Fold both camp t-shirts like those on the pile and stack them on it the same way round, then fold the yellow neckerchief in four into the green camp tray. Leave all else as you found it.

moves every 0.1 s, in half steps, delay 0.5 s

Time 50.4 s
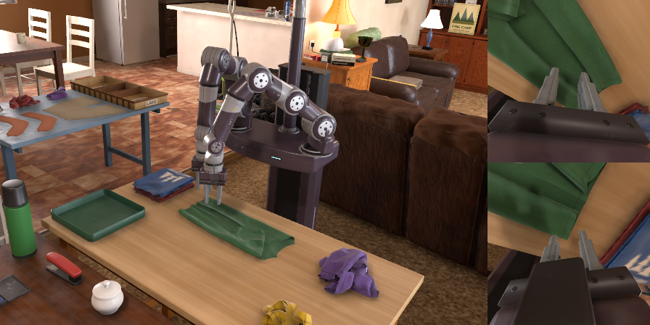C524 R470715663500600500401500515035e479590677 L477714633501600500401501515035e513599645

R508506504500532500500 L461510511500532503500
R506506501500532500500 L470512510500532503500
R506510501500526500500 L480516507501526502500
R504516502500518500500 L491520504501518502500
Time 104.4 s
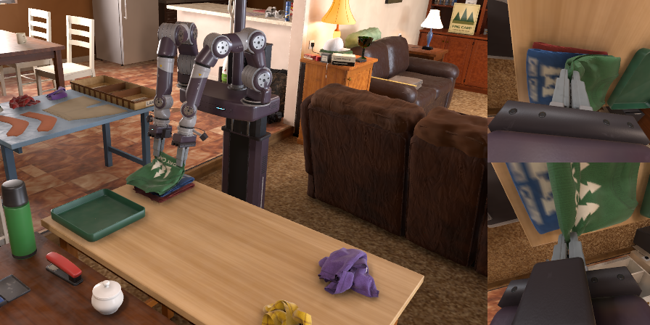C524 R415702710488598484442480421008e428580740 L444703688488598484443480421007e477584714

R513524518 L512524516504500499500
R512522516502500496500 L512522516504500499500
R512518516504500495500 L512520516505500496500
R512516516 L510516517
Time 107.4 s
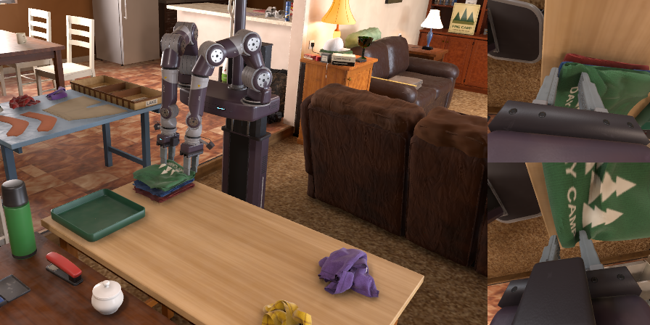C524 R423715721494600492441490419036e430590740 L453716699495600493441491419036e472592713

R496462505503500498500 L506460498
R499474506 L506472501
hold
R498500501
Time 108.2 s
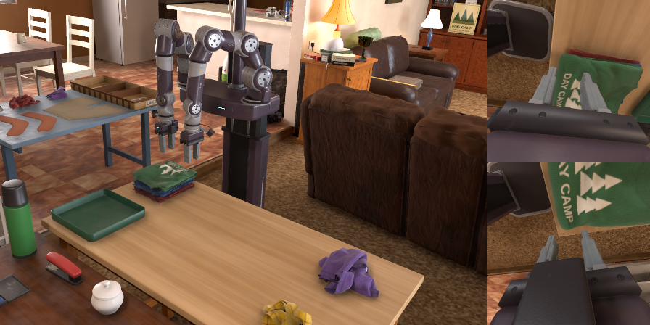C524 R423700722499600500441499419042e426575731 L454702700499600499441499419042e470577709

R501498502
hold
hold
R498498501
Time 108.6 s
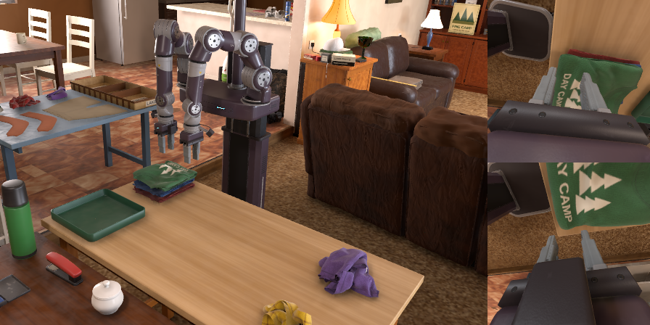C524 R422701722499600500441499419042e426575731 L454702699500600500441500419042e470577709

hold
Re504502509
R501500502500500503500e506504515
R500500503500500503503e509506526 L501498502500500500503e498500497
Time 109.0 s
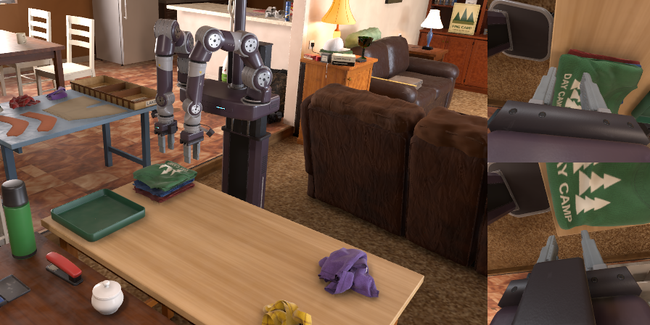C524 R422701722499600499441499419042e426575732 L454702700500600500441499419042e470577709

R492488506e491490502 L505486494
R476468505 L512470479
R462460506 L518462467
R453460510502500499500e483478575 L525458456e547472490
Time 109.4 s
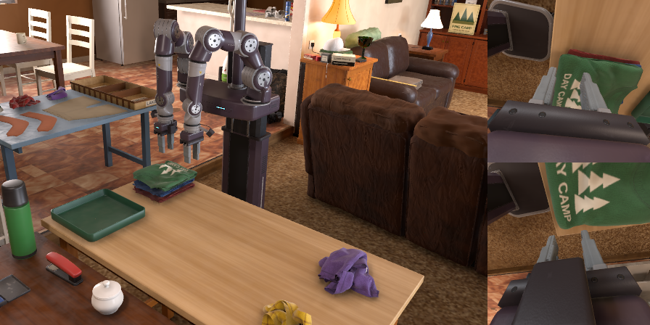C524 R422701722498600499441498419042e426575732 L454702700500600500441499419042e470577709

R442456509e483480588 L527454445
R435458513506500498503e481486584 L533456440
R424454509e460478550 L534454432499500498503
R399446508e454478562 L537456422
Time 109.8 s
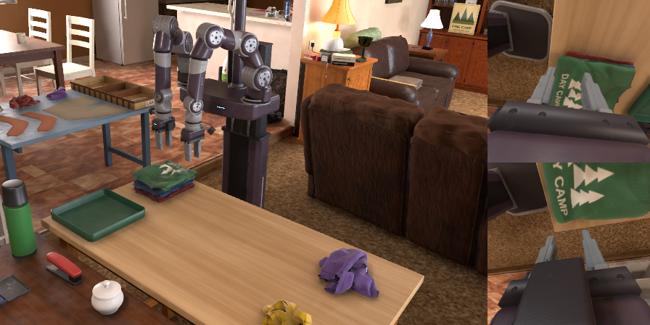C524 R418696723498600499441498419045e424572733 L456698696500600500441500419045e471574707

R419444508506500485500e458476561 L527468440
R461462502e478482537 L514484475
R490490503e495496506
hold
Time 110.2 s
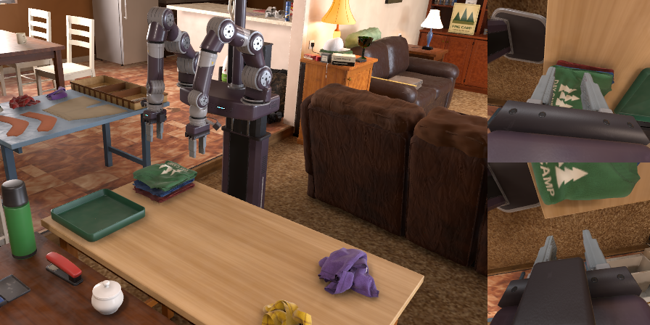C524 R407689726494600496442493419048e418565741 L462688684499600500441499419045e481567704

Re500500497
hold
Re502500499
R501498502e502500499
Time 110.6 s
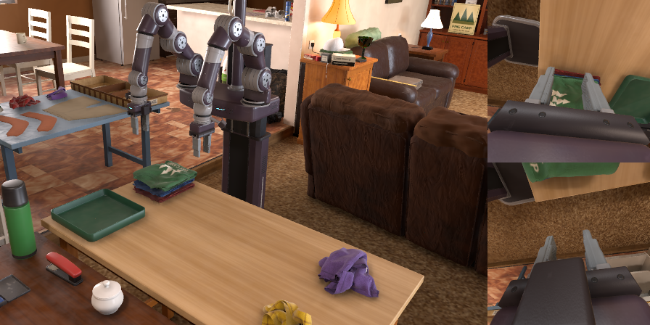C524 R395682727500600500441500419048e411561750 L466683674500600500441500419048e489565701

Re502500499
Re502500499
Re502500499
Re502500499
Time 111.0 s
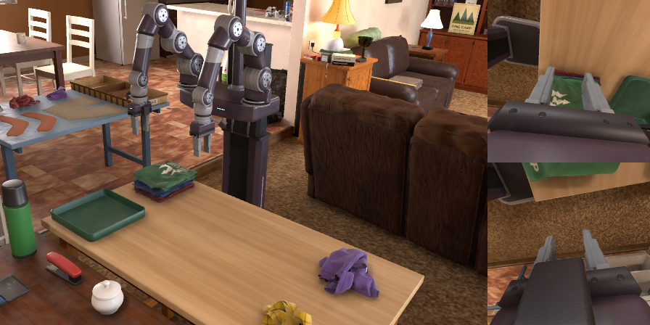C524 R395682727500600500441500419048e411561750 L467683674500600500441500419048e488565701

Re502500499
Re502500499
Re500500497
Re500500497
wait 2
B500503500
B501509500
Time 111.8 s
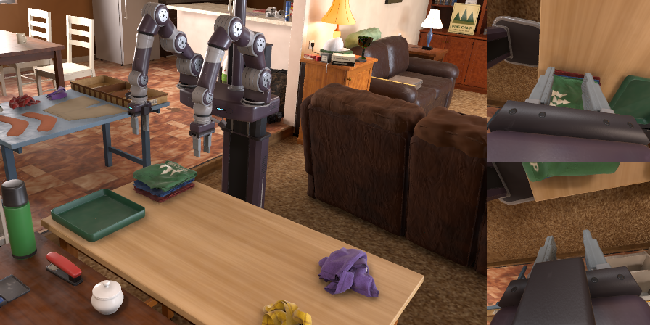C524 R395682727500600500441500419048e411561750 L467683674500600500441500419048e488565701

B501515500
B501521500
B502527500
B503532500
B503537500
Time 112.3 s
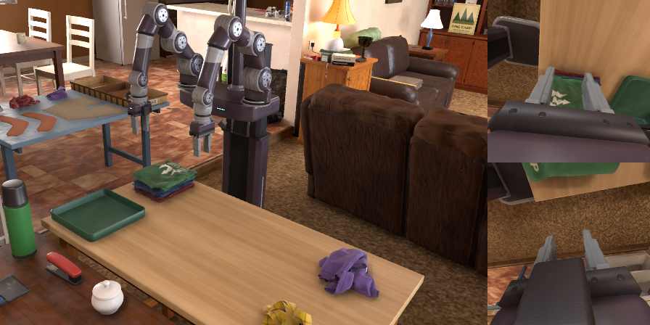C524 R395682726500600500441500419048e412561749 L467683674500600500441500419048e489565701

B503542500
B503547500
B503552500
B504556500
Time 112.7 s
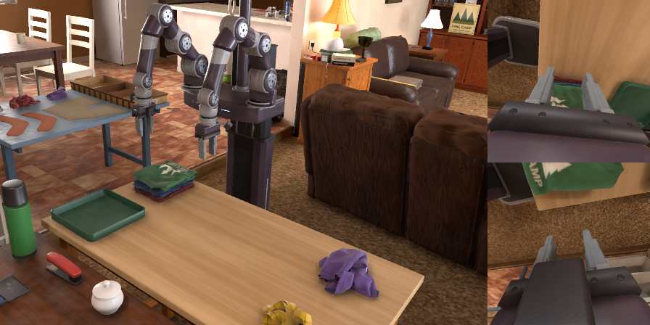C524 R402682721500600500441500419048e419561744 L474683669500600500441500419048e496565695

B505559500
B505563501
L502500499 B504566501
B504568500
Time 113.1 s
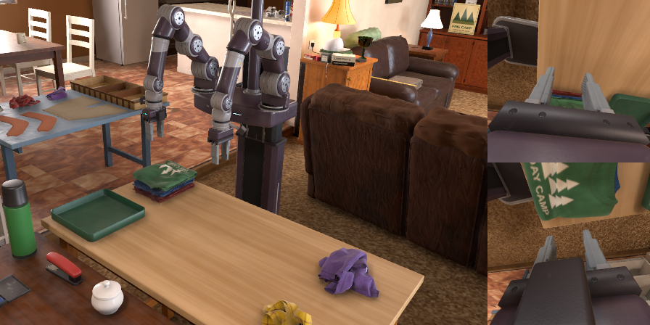C524 R415682709500600500441500419048e432561732 L487683657500600500441500419048e509565684

B505569500
B505571500
B505572500
B506573500
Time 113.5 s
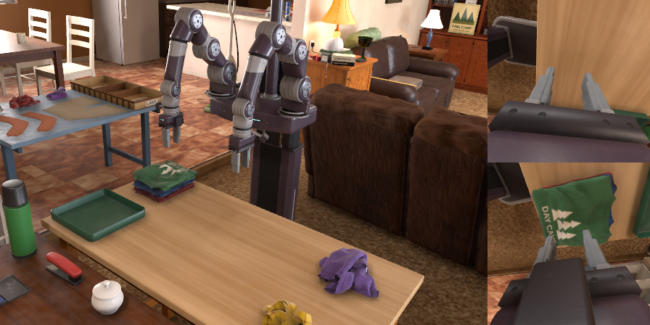C524 R436682692500600500441500419048e452561715 L508683640500600500441500419048e529565667

B506573500
B505572500
B505571500
B505570500
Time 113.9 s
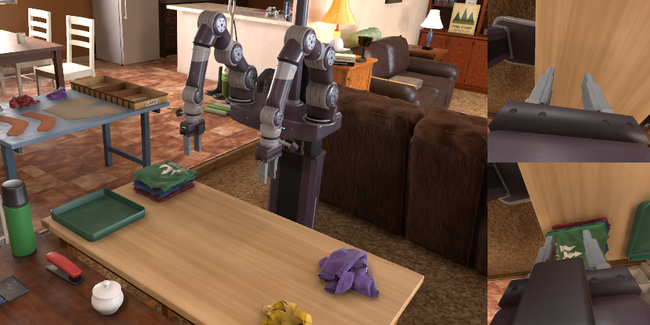C524 R463682670500600500441500419048e482561691 L535683618500600500441500419048e559565642

B505568501
B505565501
B504563500
B504560500
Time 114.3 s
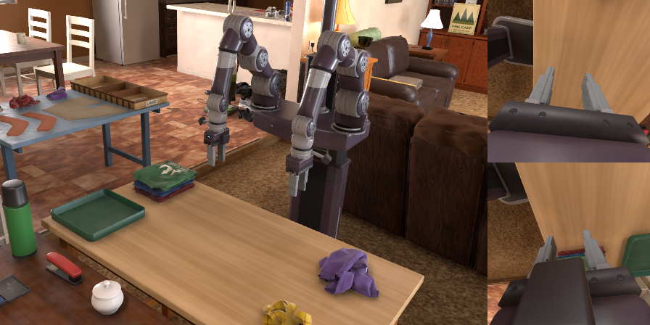C524 R484682652500600500441500419048e501561675 L556683599500600500441500419048e578565627

B504555500
B504551500
B503547500
B503542500
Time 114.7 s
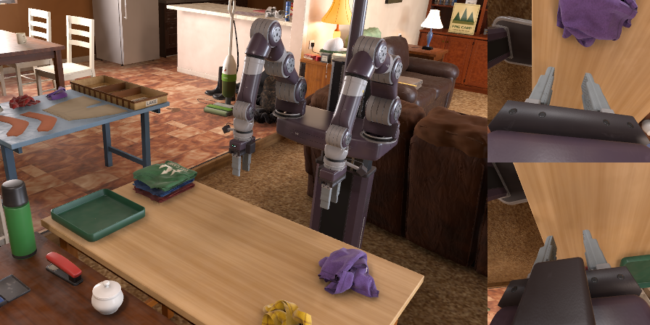C524 R510682630500600500441500419048e529561651 L582683578500600500441500419048e606565603

B503537500
B502532500
B502527500
B502521500
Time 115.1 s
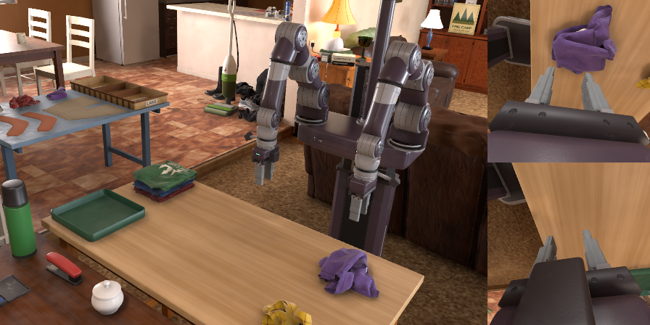C524 R527682617500600500441500419048e543561640 L599683564500600500441500419048e620565592

B501515500
B500509500
hold
hold
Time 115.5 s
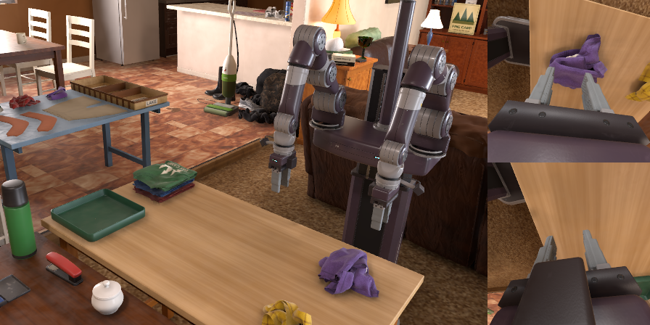C524 R540682606500600500441500419048e556561629 L612683554500600500441500419048e633565581

hold
hold
hold
hold
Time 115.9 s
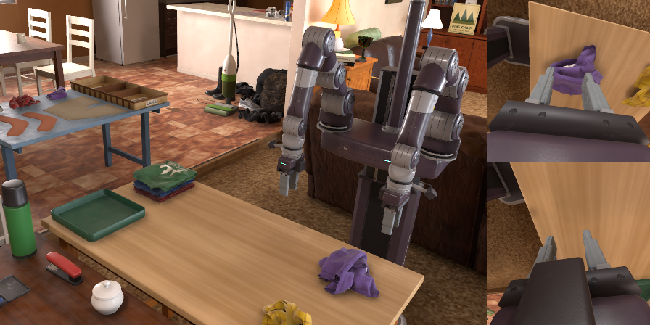C524 R545682601500600500441500419048e562561625 L617683549500600500441500419048e639565577

hold
hold
R501500502 L501500502
R501510502e499512498 L501510502e499512498
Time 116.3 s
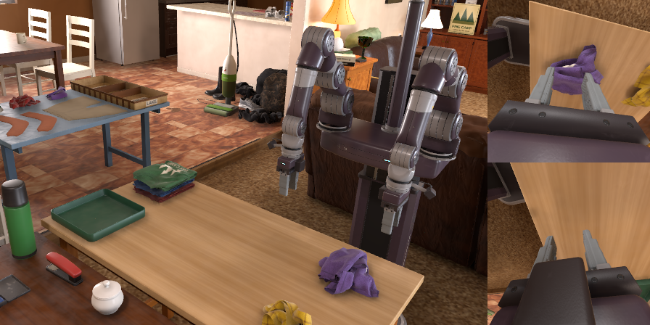C524 R545682602500600500441500419048e562561625 L617683549500600500441500419048e639565576

R501526502e500528500 L501526502e500528500
R501540502e499542498 L501540502e499542498
R501548502e496548495 L501548502e496548495
R501546502e496546495 L501546502e496546495
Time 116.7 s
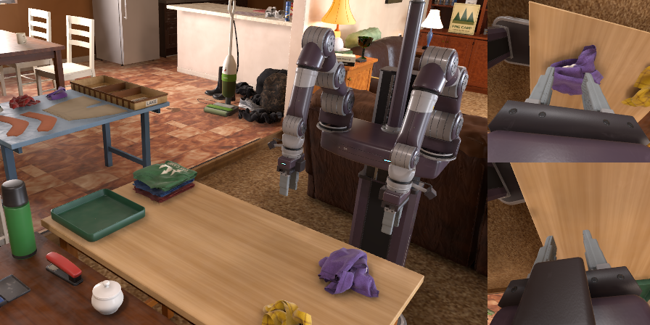C524 R545682602500600500441500419048e562561625 L617683549500600500441500419048e639565576

R501540502e499542498 L501540502e499542498
R501536502e500540500 L501536502e500540500
R501528502e504534505 L501528502e504534505
R501512502e505520506 L501514502e504520505
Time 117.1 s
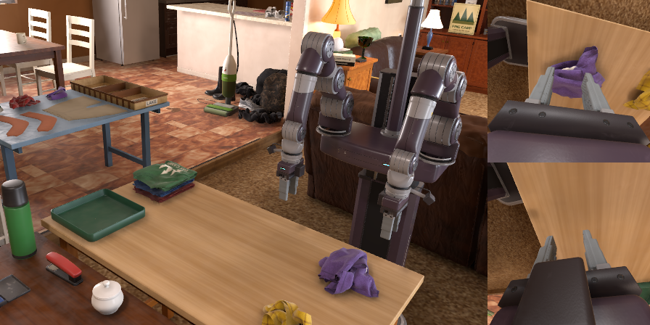C524 R545687602500600500441500419048e561567624 L617689549500600500441500419048e638570576

R501502502
L501498502
hold
hold
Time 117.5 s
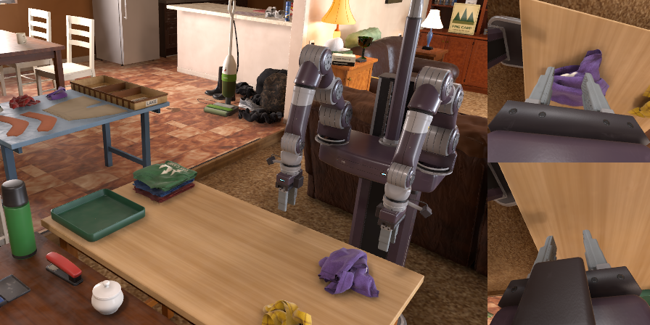C524 R545698602500600500441500419048e561578624 L617700549500600500441500419048e638582576

L484510492500500500509
L470522483500500500518
L463526477
L462524479500500500510
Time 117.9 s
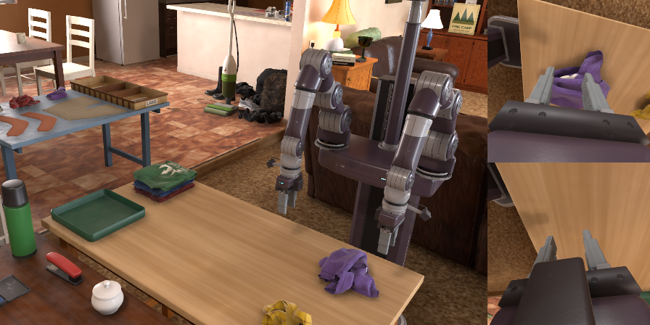C524 R545699602500600500441500419048e562579625 L617700549500600500441500419048e639582576

L463524480
L467522479
L480514487
hold
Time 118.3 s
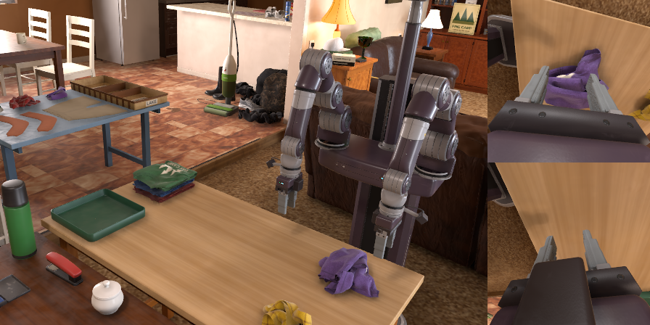C524 R545699602500600500441500419048e562579625 L614703547500600500441500419066e636585574

hold
hold
R501498502
L502502499500500500497
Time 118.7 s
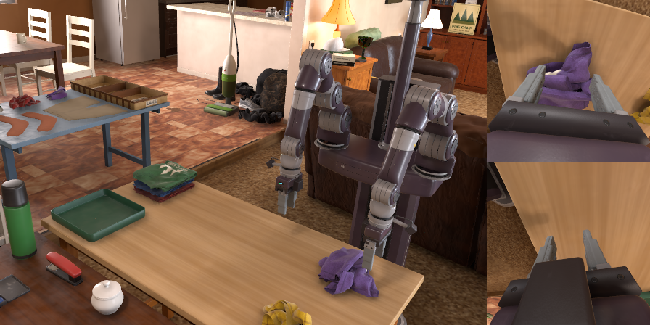C524 R545699602500600500441500419048e562579625 L605709542501600500441501419076e630593570

L511524484
L520544470
L521552472
L514550482
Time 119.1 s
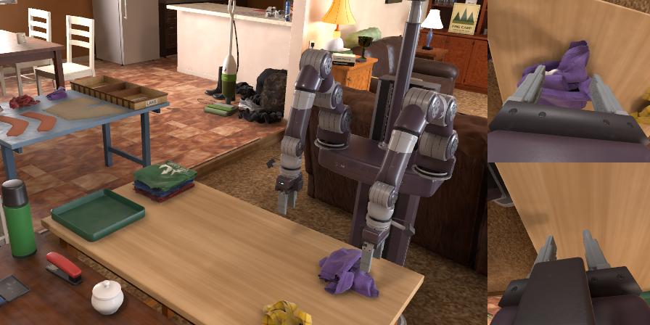C524 R545699602500600500441500419048e562579625 L605709542500600500441500419076e630593570

L508544491
L505540496498502501497
L503538498
L502532499
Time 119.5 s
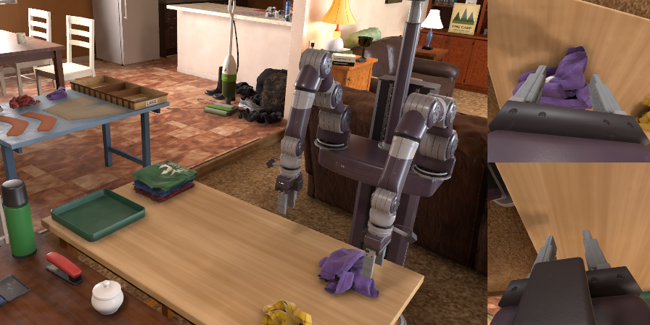C524 R545699602500600500441500419048e562579625 L607715538500600500441500419073e630597566

L502518499
hold
hold
L502498503
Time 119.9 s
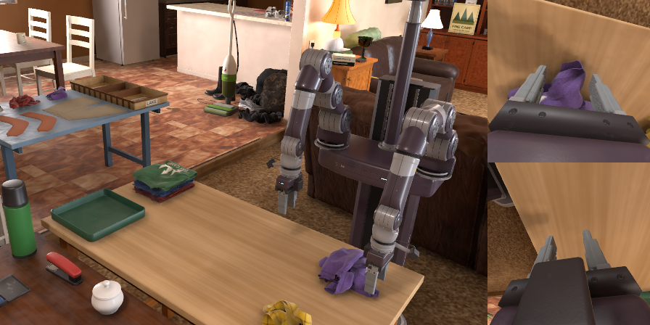C524 R545699602500600500441500419048e562579625 L609725535500600500441500419070e629606561

hold
hold
hold
hold
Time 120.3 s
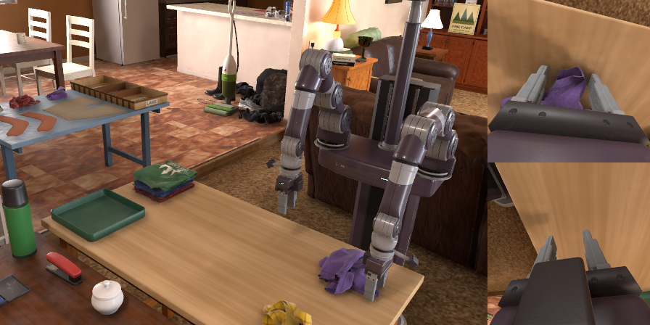C524 R545699602500600500441500419048e562579625 L609730535500600500441500420070e628610560

L501500502
L501502502
L501502502
L501502502500500500489
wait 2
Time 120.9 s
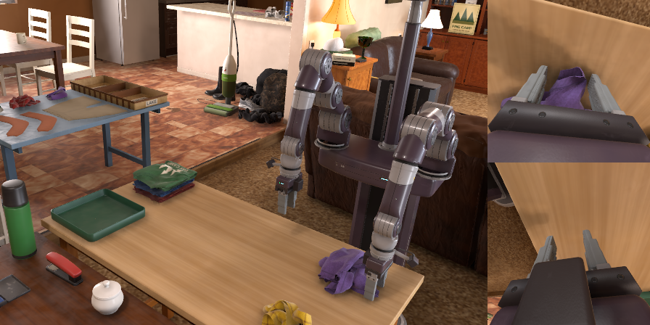C524 R545699602500600500441500419048e562579625 L609730535500600500441500420070e628610560

L501500502
L501500502500500500488
hold
hold
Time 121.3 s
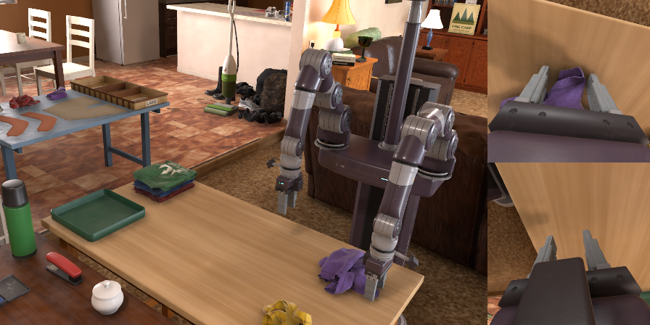C524 R545699602500600500441500419048e562579625 L609731535500600500441500420059e628610560

L500500500
L501502502500500500490
L501502502
L501502502500500500497
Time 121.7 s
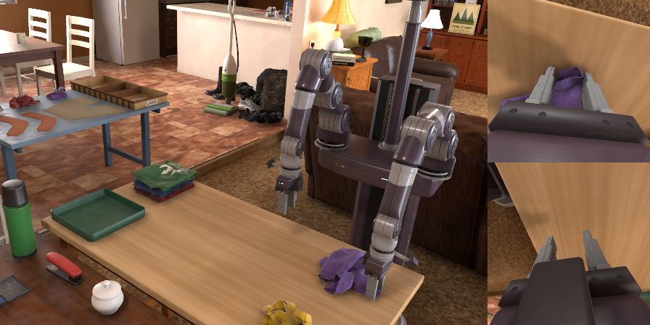C524 R545699602500600500441500419048e562579625 L609731535500600500441500420047e628611560

hold
hold
hold
L501502502500500500490
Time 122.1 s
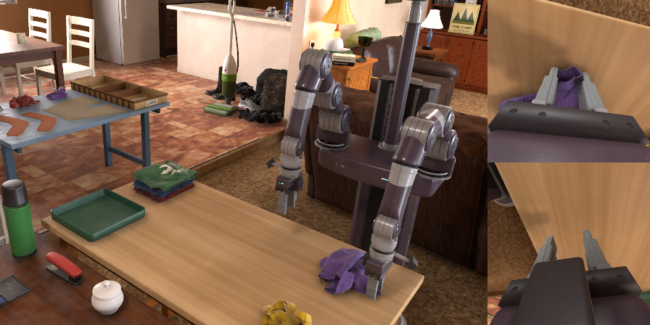C524 R545699602500600500441500419048e562579625 L609731535500600500441500420037e628611559

hold
L501500502
hold
hold
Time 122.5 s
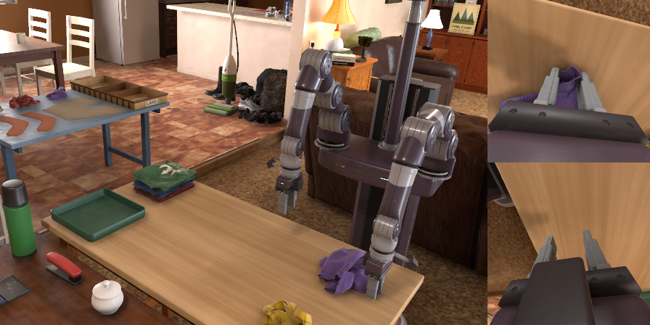C524 R545699602500600500441500419048e562579625 L609731535500600500441500420034e628611559

hold
hold
hold
L501496502
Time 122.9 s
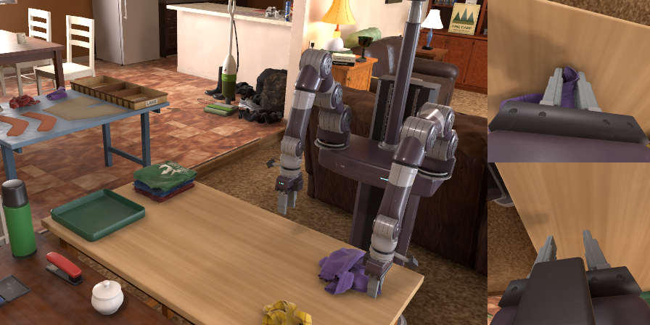C524 R545699602500600500441500419048e562579625 L609731535500600501441501420024e628611559

L501494502500500500490
L501494502500500500490
L501496502500500500497
hold
L501500502500500500494
L501500502500500500494
hold
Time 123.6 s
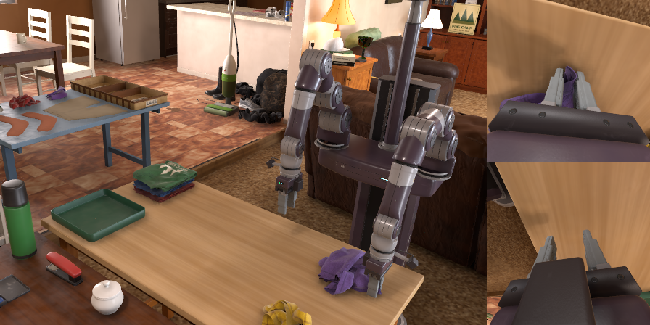C524 R545699602500600500441500419048e562579625 L609731535500600500441500420014e628611559

hold
hold
L492466506
L484434512
